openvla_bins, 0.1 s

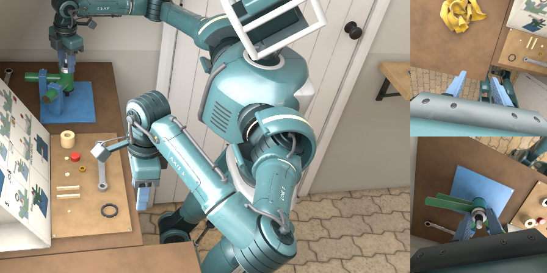R -434 -221 1561, -15 75 65, 74 52 -43, 33. L -132 112 998, -16 75 64, -23 -66 71, 56. Base. Camera 1040, 16 -75 -64

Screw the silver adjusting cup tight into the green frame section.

128 128 128 128 128 128 111 128 128 128 128 128 128 129 128 128 128
